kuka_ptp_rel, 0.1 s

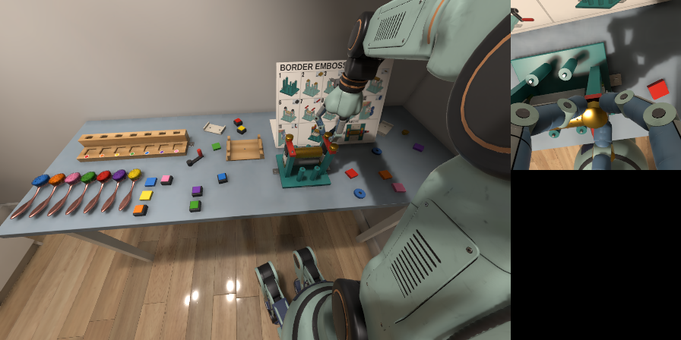R joints 28 -1 98 7 71 116, 388 -174 146, 1 1 -100, -83 -56 -1, 18, tips 0 -18 145, 15 4 146, -11 15 146. Torso joints 72. Base. Camera 76 184 508, 57 -20 -80, -34 -94 0

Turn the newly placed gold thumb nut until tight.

PTP_REL {A1 0.05, A2 0.02, A3 -0.01, A4 0.03, A5 0.01, A6 -0.06}
GRIP(19.5)
SET_thumb({thumb_x 0.0, thumb_y -3.7, thumb_z 1.0})
SET_index({index_x 5.8, index_y 1.4, index_z 1.6})
SET_middle({middle_x -3.4, middle_y 3.8, middle_z 1.5})
